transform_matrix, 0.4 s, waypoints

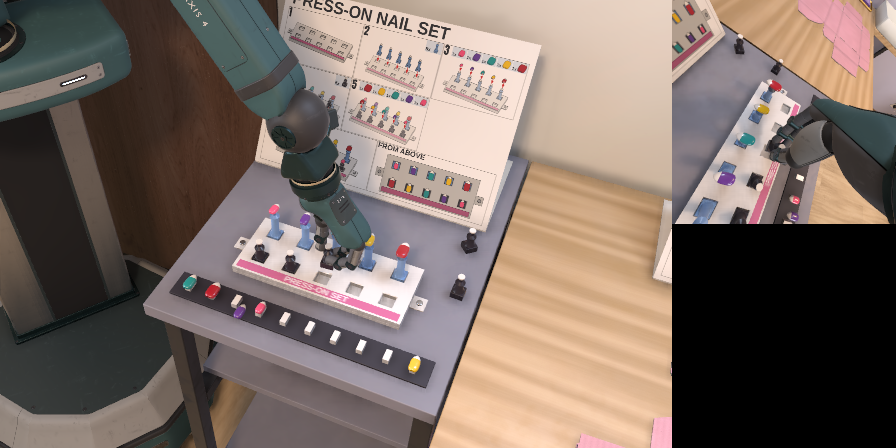R 511 332 65, -35 -10 -93, 85 39 -36, 7, tips 15 36 125, 24 58 126, 7 59 125. Base. Camera 1100 -26 828, -59 37 -72, 51 86 2
matrix: -0.401 0.846 -0.352 0.511 0.915 0.391 -0.101 0.332 0.052 -0.363 -0.930 0.065; gripper: 0.007; thumb: 0.015 0.036 0.125; index: 0.024 0.058 0.126; middle: 0.007 0.059 0.125
base: 0.000 0.000 0.000

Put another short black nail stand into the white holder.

matrix: -0.399 0.846 -0.354 0.511 0.915 0.389 -0.102 0.324 0.051 -0.365 -0.930 0.044; gripper: 0.000; thumb: 0.016 0.041 0.124; index: 0.023 0.055 0.125; middle: 0.006 0.057 0.125
